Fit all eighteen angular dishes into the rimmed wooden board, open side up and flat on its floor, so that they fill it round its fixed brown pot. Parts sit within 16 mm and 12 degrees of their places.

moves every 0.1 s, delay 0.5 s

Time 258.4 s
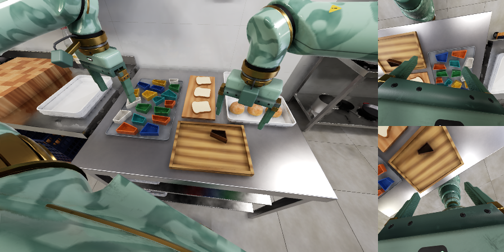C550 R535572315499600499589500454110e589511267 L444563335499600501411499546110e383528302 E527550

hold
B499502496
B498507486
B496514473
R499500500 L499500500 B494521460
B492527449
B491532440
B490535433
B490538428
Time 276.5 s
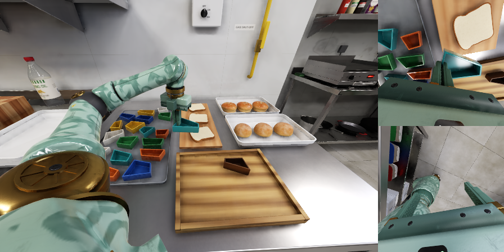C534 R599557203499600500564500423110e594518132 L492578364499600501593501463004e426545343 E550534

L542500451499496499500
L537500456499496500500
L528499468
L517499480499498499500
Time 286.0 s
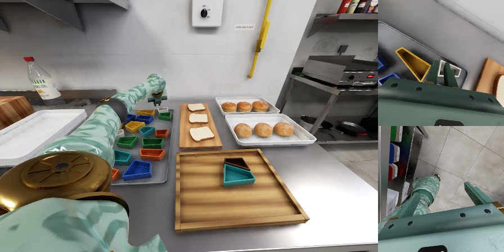C534 R599557203499600500564500423110e594518132 L449592446479580557594500535016e437552346 E550534

hold
hold
L501499500
hold
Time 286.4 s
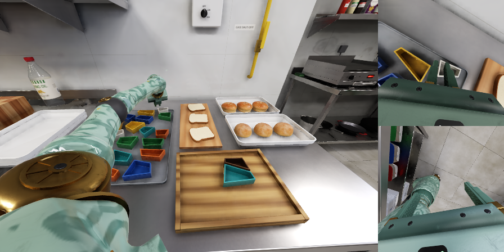C534 R599557203499600500564500423110e594518132 L449592447479580557594500535016e437551346 E550534

hold
L500500500
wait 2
L500504499500499501500
L499509499499499501500
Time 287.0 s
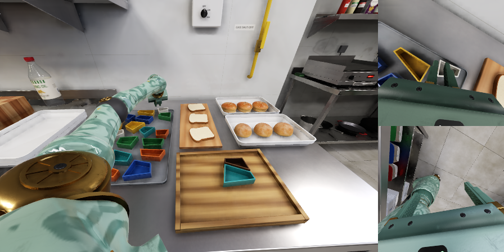C534 R599557203499600500564500423110e594518132 L449592447479580557594500535016e437551347 E550534

L499515500499500501500
L500517500
L500515500
L499512499
L500508499
L500504499
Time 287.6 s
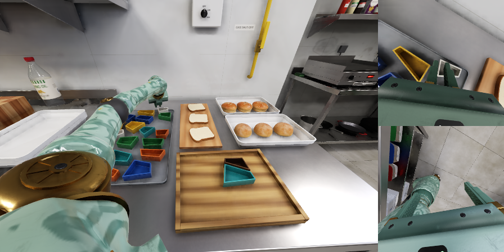C534 R599557203499600500564500423110e594518132 L449595447478580556594501535016e439552347 E550534

hold
L500499500500500500485
hold
hold
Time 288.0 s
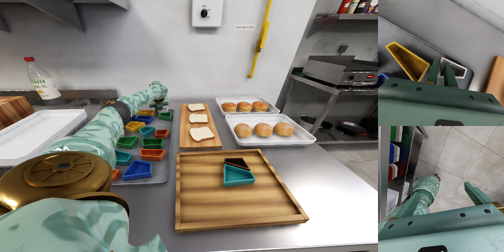C534 R599557203499600500564500423110e594518132 L449602447478580556594501535016e439554347 E550534

hold
hold
L499494500
L500487499
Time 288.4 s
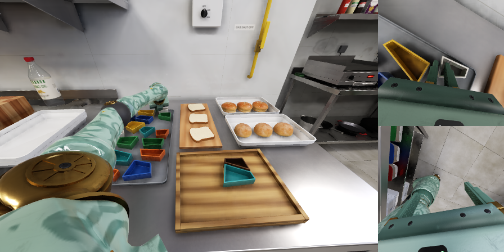C534 R599557203499600500564500423110e594518132 L449602447478580556594501535004e439555347 E550534

L501475496500498500500
L504465492500495500500
L511466480498489499500
L519473467496482498500
L527483455492475496500
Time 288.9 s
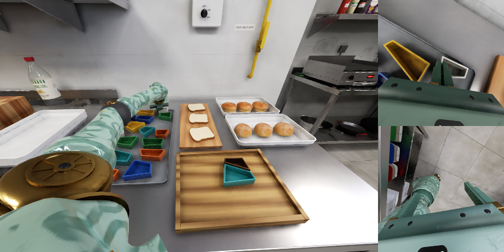C534 R599557203499600500564500423110e594518132 L449601447478580556594501535003e439554347 E550534

L533491445488470492500e514494504
L537495441486468488500
L539496440485467484500
L541496441486467481500
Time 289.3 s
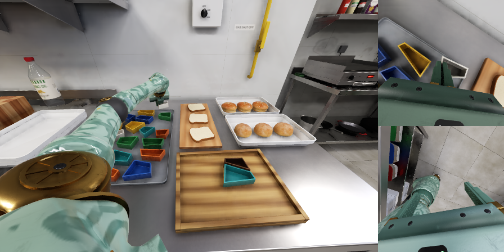C534 R599557203499600500564500423110e594518132 L453588440472581552589501546003e437550347 E550534

L542495441488467480500
L541495442491467480500
L541496443494468482500
L541497444497468487500
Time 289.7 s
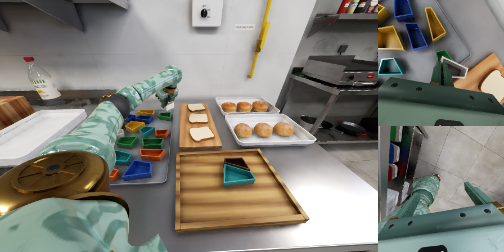C534 R599557203499600500564500423110e594518132 L467584417468591525561500579003e441548348 E550534

L540498444498467492500
L539499445498467496500
L538500445498468498500
L538500445499468499500
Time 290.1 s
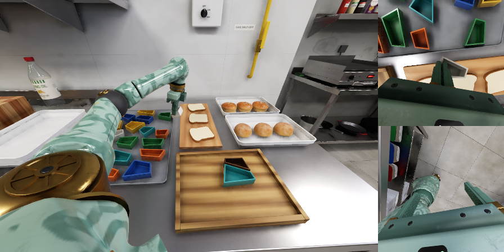C534 R599557203499600500564500423110e594518132 L485582392490599503517499599003e435545346 E550534

L538499445499468500500
L537499445498468501500
L537500445497467501500
L536502444492467505500
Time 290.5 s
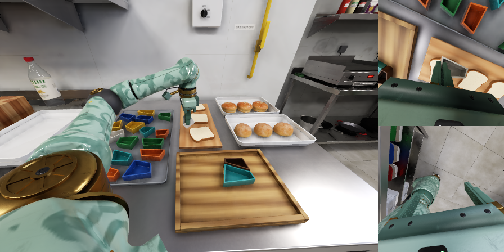C534 R599557203499600500564500423110e594518132 L503581369500600500468500595003e437543347 E550534

L536504442485468509500
L536506440475469511500
L535506440468469510500
L530505449469474507500
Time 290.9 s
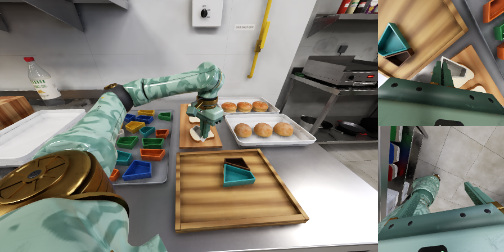C534 R599557203499600500564500423110e594518132 L519581346499600500428500569003e450539349 E550534

L524505462473481504500
L515505477483488501500
L507505490492494500500
L501503496
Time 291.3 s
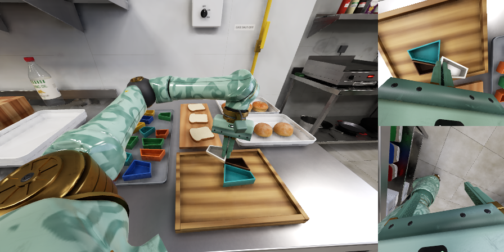C534 R599557203499600500564500423110e594518132 L534583321492595471404500528003e469538349 E550534

hold
L500500500
hold
hold
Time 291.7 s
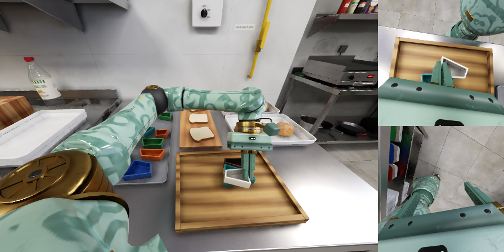C534 R599557203499600500564500423110e594518132 L543586307498581441400500504003e472544349 E550534

hold
hold
hold
hold
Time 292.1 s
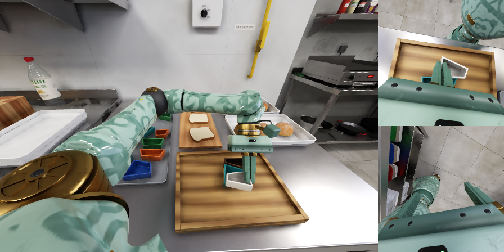C534 R599557203499600500564500423110e594518132 L543587306498580440400500503003e472544349 E550534

L499500499
hold
hold
L499499500
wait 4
L499499499
hold
hold
hold
L500500500
L499503499500500501500
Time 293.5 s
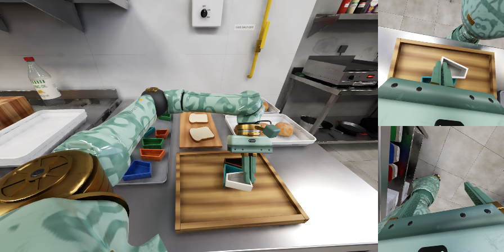C534 R599557203499600500564500423110e594518132 L543587306498580440400500503003e472544349 E550534

L498504498
L498504498
L498504498500500501500
L498505498
L499505498
L499504498
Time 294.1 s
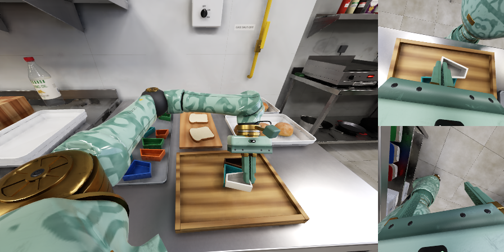C534 R599557203499600500564500423110e594518132 L543588306497580440400499503003e472545349 E550534

L499504499
L499505500
L500505501
L500504501
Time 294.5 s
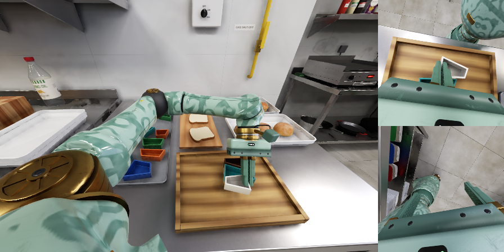C534 R599557203499600500564500423110e594518132 L542590305497580440400498503003e472546349 E550534

L500504501
L501505502
L501505501
L500505500
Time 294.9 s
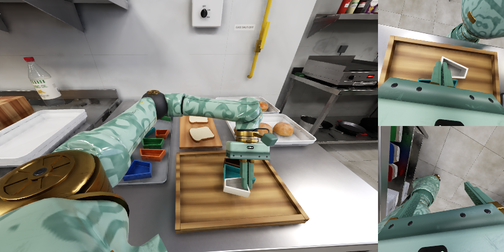C534 R599557203499600500564500423110e594518132 L542592305497580440400498503003e472547349 E550534

L499504500
L499504500
L499505500
L500505500
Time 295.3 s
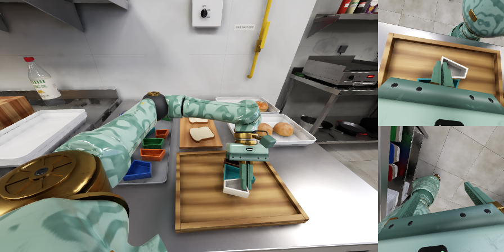C534 R599557203499600500564500423110e594518132 L542594306497580440400498503003e472548349 E550534

L500505500
L500505499
L500503499
L499501500
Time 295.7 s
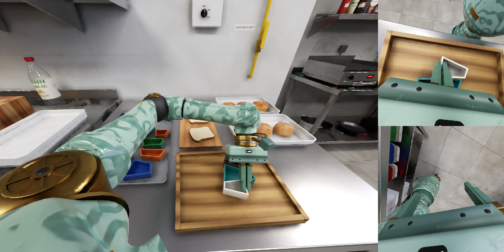C534 R599557203499600500564500423110e594518132 L542597306497580440400498503003e472549349 E550534

hold
hold
hold
L500500500
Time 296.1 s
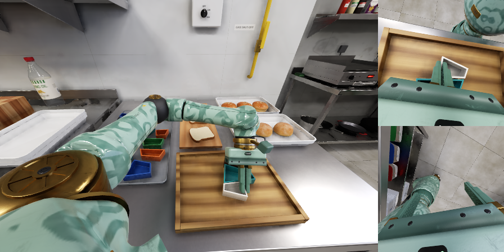C534 R599557203499600500564500423110e594518132 L542599306497580440400498503003e472550349 E550534

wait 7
L500500500500500500510
L500500500500500500508
hold
hold
L499498499
L499493499
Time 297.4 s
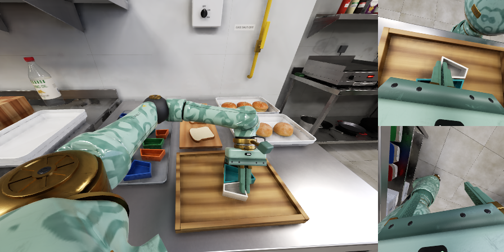C534 R599557203499600500564500423110e594518132 L542599306497580440400498503004e472550349 E550534

L498487502501500500500
L491480509503501500500
L482478518504501500504
L470485530507502500500
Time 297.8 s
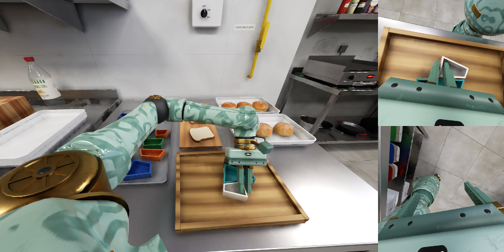C534 R599557203499600500564500423110e594518132 L542599306497580440400498503011e472550349 E550534

L460494541510503500500
L455499548512504499500
L453501550512504499500
L452502550512504500500
